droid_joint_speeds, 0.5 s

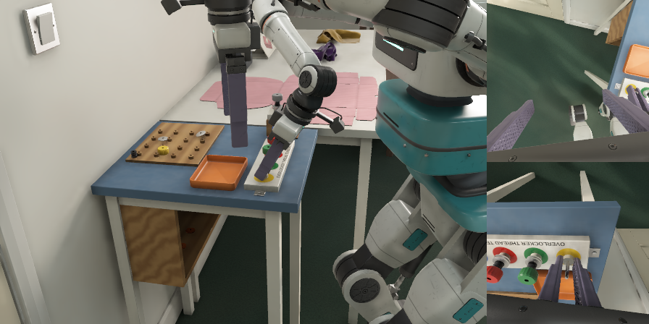R joints 99 11 -115 119 -112 88 142, 401 -76 33, 41 -24 -88, 50 87 0, 19. L joints 118 33 -98 87 -67 98 -126, 481 166 258, 0 0 -100, 0 -100 0, 128. Torso joints 279. Base. Camera 544 917 561, -9 -89 -45, -99 12 -4

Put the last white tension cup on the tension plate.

[0.00, 0.00, 0.00, 0.00, 0.00, 0.00, 0.00, 0.74, 0.00, 0.00, 0.00, 0.00, 0.00, 0.00, 0.00, 0.00, 0.000, 0.000, 0.000, 0.000]
